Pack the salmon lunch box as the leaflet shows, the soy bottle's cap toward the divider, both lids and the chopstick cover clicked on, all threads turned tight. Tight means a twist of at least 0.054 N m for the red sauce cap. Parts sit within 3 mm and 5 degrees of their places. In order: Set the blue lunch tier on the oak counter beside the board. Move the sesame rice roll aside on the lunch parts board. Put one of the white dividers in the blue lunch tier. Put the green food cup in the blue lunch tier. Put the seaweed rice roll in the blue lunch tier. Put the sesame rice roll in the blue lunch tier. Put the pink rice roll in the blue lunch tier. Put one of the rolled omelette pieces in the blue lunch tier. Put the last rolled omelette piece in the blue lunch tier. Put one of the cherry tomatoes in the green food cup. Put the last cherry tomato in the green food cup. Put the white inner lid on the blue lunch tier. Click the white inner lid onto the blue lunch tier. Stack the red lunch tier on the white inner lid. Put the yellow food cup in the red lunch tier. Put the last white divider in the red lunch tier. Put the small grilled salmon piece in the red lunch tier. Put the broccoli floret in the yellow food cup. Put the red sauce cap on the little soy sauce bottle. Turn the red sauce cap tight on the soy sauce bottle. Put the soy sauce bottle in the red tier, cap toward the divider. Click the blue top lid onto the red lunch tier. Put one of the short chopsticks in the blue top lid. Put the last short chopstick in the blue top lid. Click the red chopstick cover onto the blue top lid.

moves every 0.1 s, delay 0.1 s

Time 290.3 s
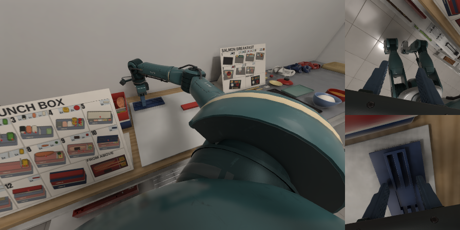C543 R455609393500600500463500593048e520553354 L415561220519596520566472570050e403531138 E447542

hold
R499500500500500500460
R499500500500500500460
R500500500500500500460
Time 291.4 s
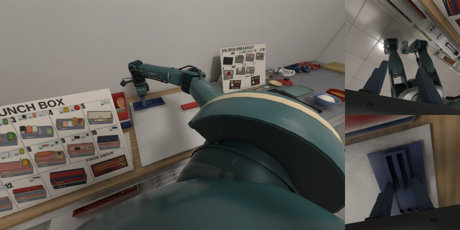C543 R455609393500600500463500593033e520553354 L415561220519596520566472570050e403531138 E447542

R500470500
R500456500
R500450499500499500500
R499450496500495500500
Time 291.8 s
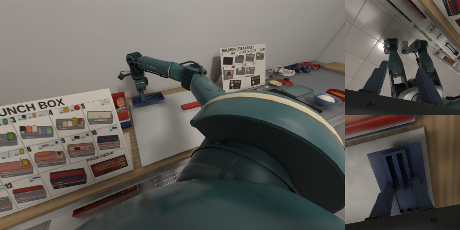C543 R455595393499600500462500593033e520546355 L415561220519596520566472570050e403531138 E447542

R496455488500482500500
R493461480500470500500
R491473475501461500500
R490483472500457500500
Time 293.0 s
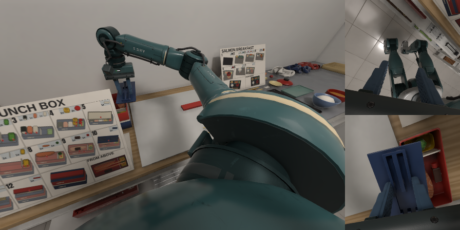C543 R445576365500600500406500465033e518539354 L415561220520596520566472570050e403531138 E447542

R499499499
hold
hold
hold
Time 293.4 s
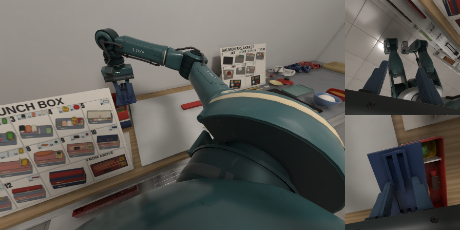C543 R445576364500600499407500464033e518538354 L415561220519596520566472570050e403531138 E447542

R489503496500500498500
R477506492500500496500
R472508490500500496500
R476509491500500497500
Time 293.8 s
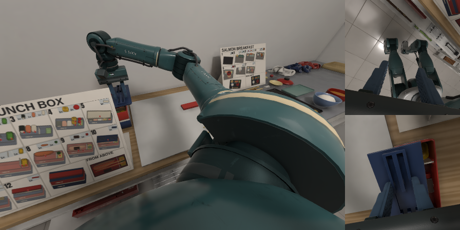C543 R437578361504600499407504464033e509538352 L415561220520596520566472570050e403531138 E447542

R486510495500500498500
R495510499
R499509500
R500507500
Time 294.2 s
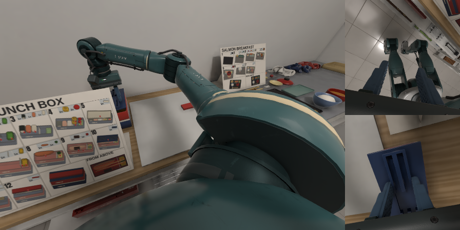C543 R433583360506600499407505463033e504540351 L415561220519596520566472570050e403531138 E447542

hold
R500501500
R499500502
R499500503
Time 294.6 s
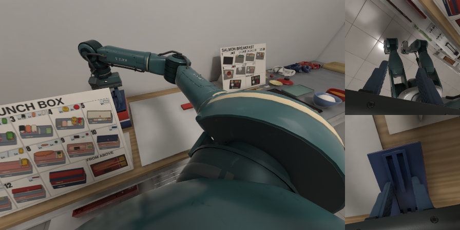C543 R433584360506600499407505463033e504540351 L415561220519596520566472570050e402531138 E447542

R499501502501500500500
hold
R500502500502500501500
hold
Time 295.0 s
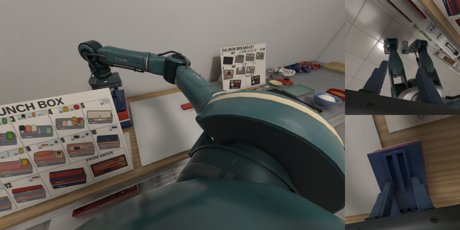C543 R433584361505600501407505464033e504540351 L415561220519596520566472570050e403531138 E447542

R499501499
R497500498
R497500499500500501500
R499500500499500502500
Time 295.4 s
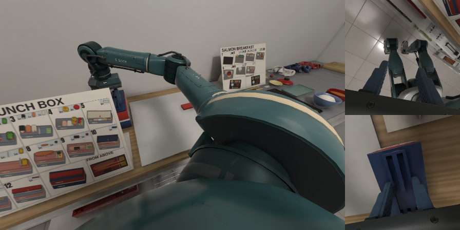C543 R432585360505600501407505464033e504541351 L415561220519596520566472570050e403531138 E447542

R501501500499500504500
R501502500499500504500
R501502500
R500503500499500501500
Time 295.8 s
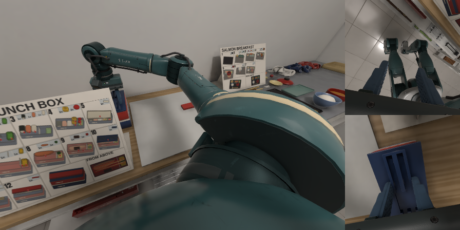C543 R433585360500600500407500464033e506541352 L415561220519596520566472570050e402531138 E447542

R500503500
R500503500
hold
R500503500
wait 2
R500506500
R500510500
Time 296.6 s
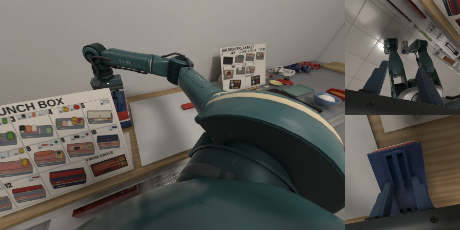C543 R432586361500600500407500464033e506542352 L415561220519596520566472570050e402531138 E447542

R500512500
R500514500
R501514500
hold
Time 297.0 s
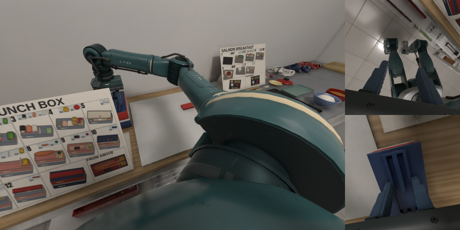C543 R432586361499600500407499464033e506542352 L415561220519596520566472570050e402531138 E447542

R501511500
R500508500
R500506500
R501503500
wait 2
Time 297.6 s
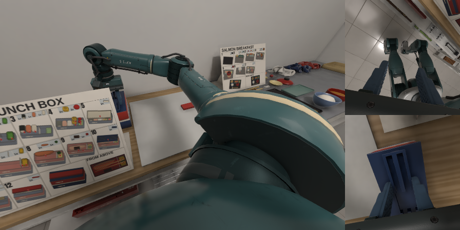C543 R432586360499600499407499464033e507542352 L415561220519596520566472570050e403531138 E447542

hold
R500501500
R500500500500500499514
R501500500500500499512
hold
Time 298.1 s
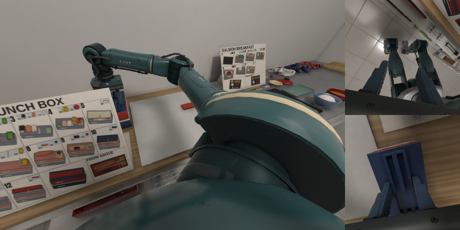C543 R433586360500600500407500464045e507542352 L415561220519596520566472570050e403531138 E447542

hold
R500498500
R499491500
R502485501
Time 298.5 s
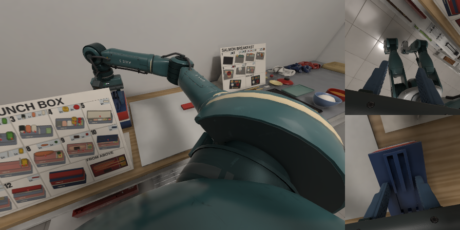C543 R433585360500600499407500464045e506541352 L415561220519596520566472570050e403531138 E447542

R517486507500506500500
R534490515500512500500
R546498520500515501500
R550504521500516500472
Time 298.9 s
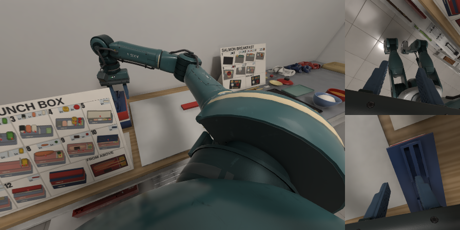C543 R445580366499600500403499478045e518540355 L415561220520596520566472570050e402531138 E447542

R551507522499517500500
R550507522499517500500
R551508522500517500500
R551507522500517499500
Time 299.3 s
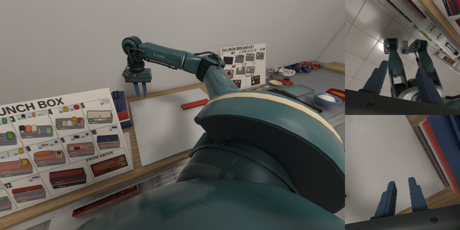C543 R467583376499600500400499503017e539542355 L415561220520596520566472570050e403531138 E447542

R552507520500518499500
R552507516500519500500
R553507510500519500500
R554508502500519499500
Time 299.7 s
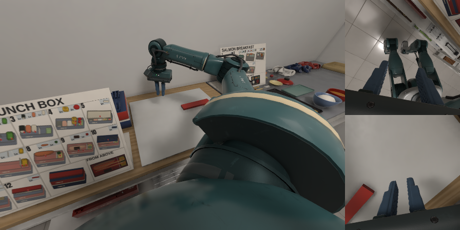C543 R490587383499600500405499531017e558543351 L415561220520596520566472570050e402531138 E447542

R553508492500520499500
R551508482500520500500
R548508474500519500500
R545508468499518500500
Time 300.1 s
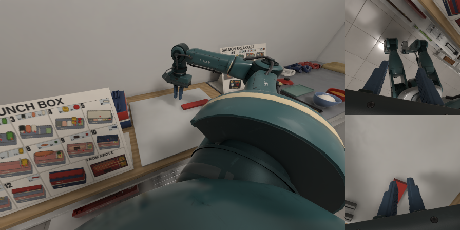C543 R512590376499600501418499557017e579541339 L415561220520596520566472570050e402531138 E447542

R542507464499518500500
R541507462500517500500e537493458
R540507462500517500500e533495455
R539507462499517500500e531495451
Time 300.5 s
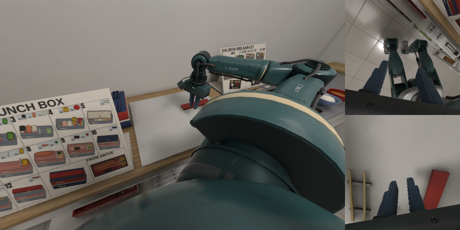C543 R531594360499600501436498577017e596538320 L415561220520596520566472570050e403531138 E447542

R540507462499517499500e528497447
R539508463499517500500
R536514466499515500500
R530518471500513499500
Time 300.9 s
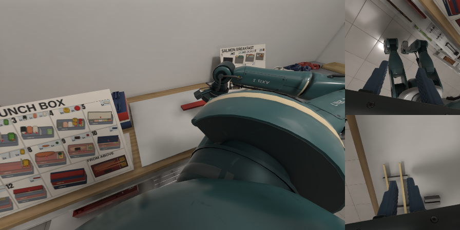C543 R547598344499600500457499590017e606537297 L415562220519596520566472570050e403531138 E447542

R517513483500508500500
R506505495
hold
hold
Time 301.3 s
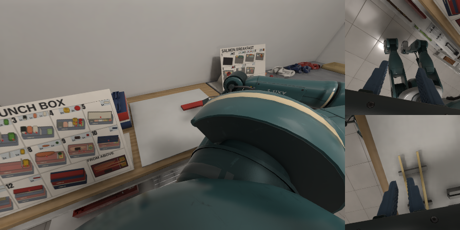C543 R552602340499600501463499593017e607536289 L415562220520596520566472570050e403531138 E447542

R508504504e500503498
R516508508500499499500e502504494
R519510510
R518510509
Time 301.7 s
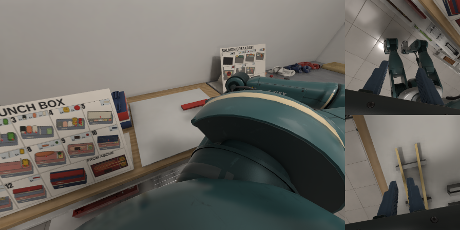C543 R557604343500600501462499593017e608537288 L415561220519596520566472570050e403531138 E447542

R512512506
R506513503
R502509501500499500500
hold
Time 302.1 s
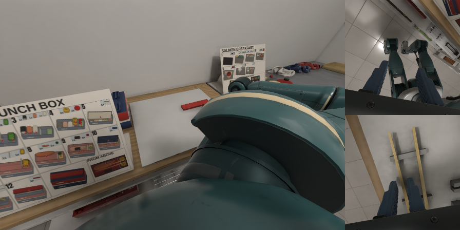C543 R561609344500600500462500592017e608537288 L415562220519596520566472570050e403531138 E447542

hold
R500499500500500500496
hold
R500500500500500500496
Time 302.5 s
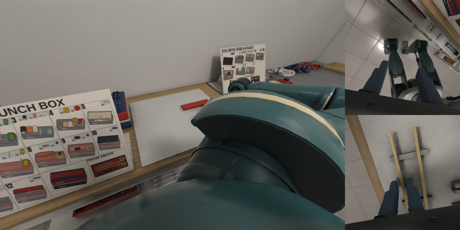C543 R561609344500600500462500592013e608537288 L415562220519596520566472570050e403531138 E447542

R500500500500500500496
hold
R500500500500500500497
hold
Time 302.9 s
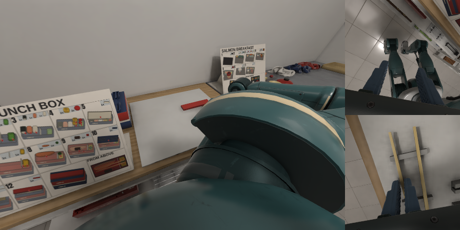C543 R561609344500600500462500592005e608537288 L415562220519596520566472570050e403531138 E447542

hold
hold
R500500500500500500497
hold
hold
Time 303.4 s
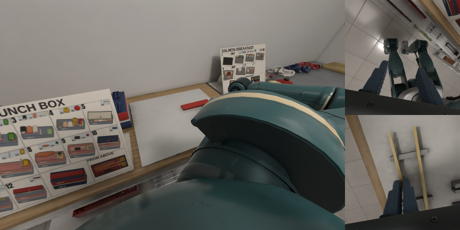C543 R561609344500600500462500592005e608537288 L415562220519596520566472570050e403531138 E447542

R500494500500500500505
R497488501500501500500
R483482503500506500500e498501512
R467479506500512500500e495503528
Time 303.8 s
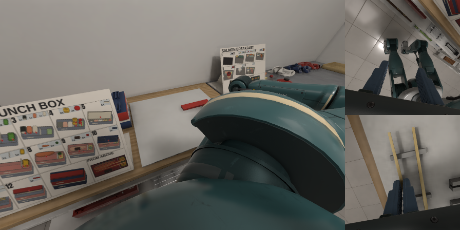C543 R559606345500600500463499593005e607536289 L415562220519596520566472570050e403531138 E447542

R456482508500516500500e491503541
R451487510500517500500e486504550
R449490510500518500500
R448490510500519501500
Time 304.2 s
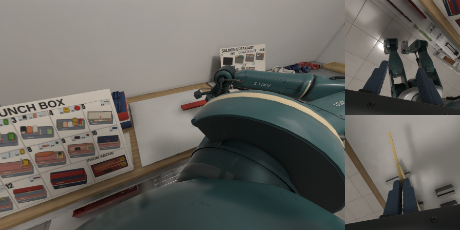C543 R540599348500600500486500599005e602538310 L415562220519596520566472570050e403531138 E447542

R448491510500519501500
R448491510500518500500
R449490510500518500500
R449490510500519500500
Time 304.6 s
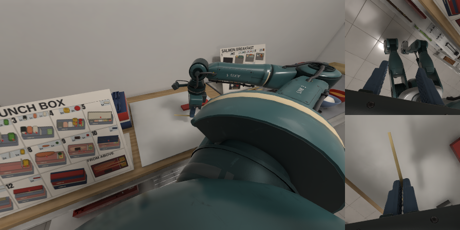C543 R517595352500600500513500599005e587540331 L415562220519596520566472570050e403531138 E447542

R449490510500519500500
R449490510500518501500
R449490510500518501500
R448490510500519500500
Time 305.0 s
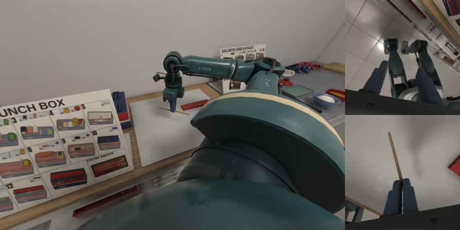C543 R495590357500600500540500592005e567543347 L415562220519596520566472570050e403531138 E447542

R448490510501519500500e449502522
R449490510501518500500e450499517
R449490510500518500500e449498513
R448490510500518501500e448498509
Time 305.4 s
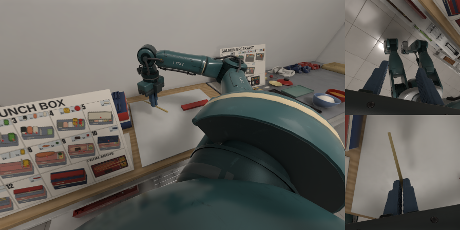C543 R473586361501600500564500577005e543543355 L415562220519596520566472570050e403531138 E447542

R449490510501518501500e448496504
R449490510501518500500e449494500
R449491510500518500500
R450493510500518501500
